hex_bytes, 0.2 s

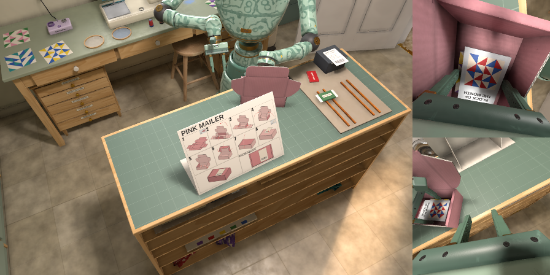R 16 1090 1200, 11 74 -66, -99 1 -15, 45. L 230 1190 1133, 0 100 1, 10 -1 99, 96. Base. Camera 1220, -3 81 59, 100 4 0

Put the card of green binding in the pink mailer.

8008008008008008009727F57FB6F48008008001FB800800800
